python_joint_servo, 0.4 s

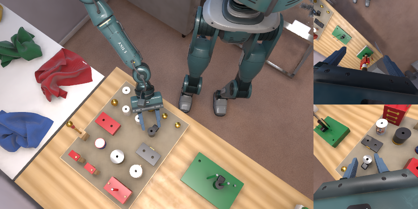R joints 62 73 -110 110 -6 -24 -92, 443 -317 852, 68 21 -71, 30 -95 0, 49. L joints 138 24 -125 65 -47 99 -150, 513 205 1315, 0 0 -100, 0 100 0, 110. Torso joints 478. Base. Camera 685 -266 1767, -34 -4 -94, -10 99 0
right.servo_j([1.077, 1.280, -1.916, 1.922, -0.097, -0.415, -1.605])
right.gripper.move(0.049)
left.servo_j([2.412, 0.423, -2.190, 1.135, -0.820, 1.731, -2.610])
left.gripper.move(0.110)
torso.move(0.478)
base.move(0.000, 0.000, 0.000)

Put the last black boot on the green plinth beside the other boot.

right.servo_j([1.067, 1.253, -1.912, 1.893, -0.099, -0.413, -1.595])
left.servo_j([2.411, 0.422, -2.190, 1.133, -0.820, 1.732, -2.611])
